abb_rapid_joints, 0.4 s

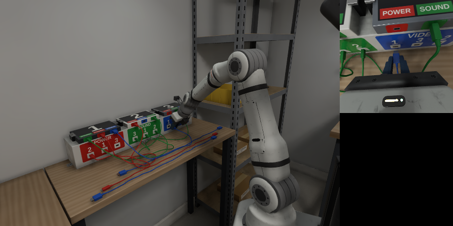R joints 36 16 110 27 19 -37, 567 -326 53, 57 -23 -79, -37 -93 0, 18. Torso joints 309. Camera 94 611 481, 44 -84 -31, -89 -45 -5
MoveAbsJ [36.0,15.9,109.6,27.0,19.5,-36.9], vmax, fine, tool0;
g_MoveTo 17.8;
Set_torso [309.2];

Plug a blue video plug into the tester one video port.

MoveAbsJ [35.8,16.3,109.1,26.5,19.5,-37.0], vmax, fine, tool0;
g_MoveTo 0.0;
